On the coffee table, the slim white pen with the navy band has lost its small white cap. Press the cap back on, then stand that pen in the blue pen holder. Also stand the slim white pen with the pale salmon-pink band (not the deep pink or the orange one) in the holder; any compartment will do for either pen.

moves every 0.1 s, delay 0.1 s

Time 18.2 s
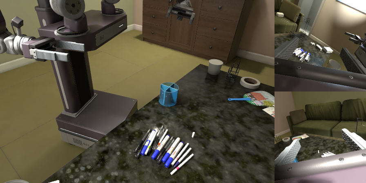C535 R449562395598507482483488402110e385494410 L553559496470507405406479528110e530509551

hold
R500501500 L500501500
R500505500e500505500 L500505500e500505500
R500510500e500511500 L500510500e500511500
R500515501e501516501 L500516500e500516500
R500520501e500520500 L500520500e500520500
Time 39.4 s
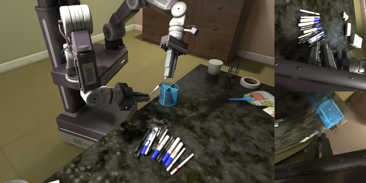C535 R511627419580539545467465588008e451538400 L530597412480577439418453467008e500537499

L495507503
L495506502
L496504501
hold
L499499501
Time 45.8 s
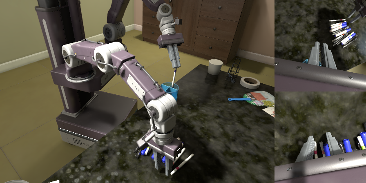C535 R522653345509599492426512566027e476567397 L545601440520573434404499471008e487520519

R502508499 L498529504
R501509499 L498533504
R501508500 L499534504
R502506503 L499533504
R505503506 L499532504
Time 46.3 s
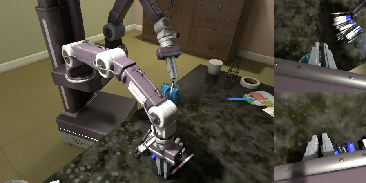C535 R523658345509599492426512566013e476572396 L544617442519573434404499471008e493524515

R506500508 L498526503
R507499509 L499518503
R506500509 L499511502
R505500507 L499507501
R503500505
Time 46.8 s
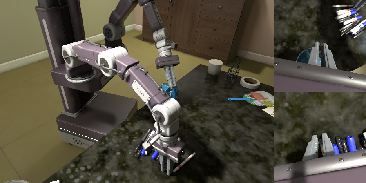C535 R526659348509599492425512566013e478572398 L544629443520573434404499471008e499529511

L500500501
hold
R500500501500500500487 L500499501500500500516
hold
hold
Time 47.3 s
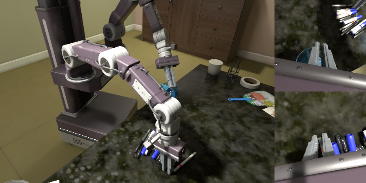C535 R526659349508599492425511566012e479572398 L544629443520573434404499471013e499529511

hold
hold
hold
hold
hold
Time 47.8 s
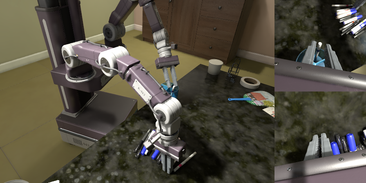C535 R527659349509599492425512566008e479572398 L544629443520573434404499471024e499529511

hold
hold
hold
R499497501 L499495502
R498493501 L498489505
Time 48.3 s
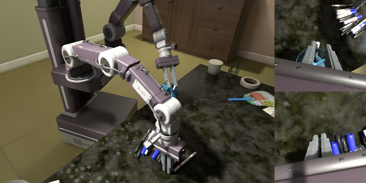C535 R527659349509599492425512566008e479572398 L544629443520573434404499471024e499529511

R496483503499500500500 L498481509
R493474506498499500500 L500476514500499500500
R491468512494497501500 L506478524500496500500
R490465517491496503500 L513485533500492500500
R491465522487494504500 L520493541500489500500
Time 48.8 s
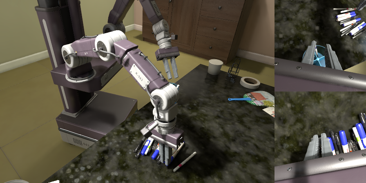C535 R524648352508599486424515563008e477559402 L545619451522573435406499467024e494524517

R493467526485493505500 L525498546500487500500
R495468531485492505500 L528500549500486500500
R496469535485492505500 L528500549500486500500
R497470539484492505500 L527500549501486500500
R499471541485493505500 L528499549501486500500
